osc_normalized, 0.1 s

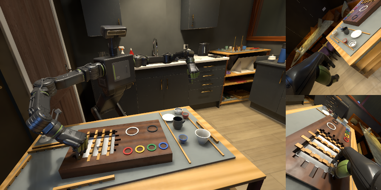R 436 -525 70, -6 3 -100, 63 78 -1, 1, tips 15 36 125, 16 58 126, 6 45 62, -10 42 56, -22 42 51. L 517 340 179, 5 0 -100, -72 69 -3, 14, tips 15 -27 125, 16 -67 126, 6 -44 74, -10 -41 66, -22 -39 59. Base. Camera 1007 -655 536, -67 64 -39, 71 70 -7

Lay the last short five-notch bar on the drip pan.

[-0.002, 0.001, -0.006, 0.000, 0.000, 0.000, 0.99, 0.000, 0.000, 0.000, 0.000, 0.000, 0.000, 0.000, 0.000, 0.000, 0.000, 0.000, 0.000, 0.000, 0.000, 0.000, 0.000, 0.000, 0.000, 0.000, 0.000, 0.000, 0.72, 0.000, 0.000, 0.000, 0.000, 0.000, 0.000, 0.000, 0.000, 0.000, 0.000, 0.000, 0.000, 0.000, 0.000, 0.000, 0.000, 0.000, 0.000]
